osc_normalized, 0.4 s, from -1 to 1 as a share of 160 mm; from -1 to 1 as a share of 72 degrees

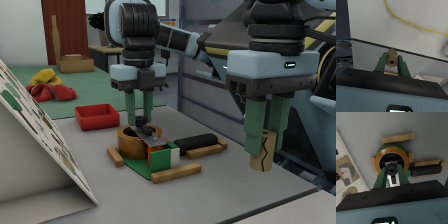R 472 8 83, 0 0 -100, -99 -15 0, 29. L 396 314 132, 1 0 -100, 100 7 1, 29. Base. Camera 656 579 279, -39 -87 -29, -91 40 1

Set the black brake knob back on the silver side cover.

[0.006, 0.000, -0.001, -0.003, 0.005, -0.674, 0.99, 0.000, 0.000, 0.000, 0.000, 0.000, 0.000, 1.00, 0.000, 0.000, 0.000]
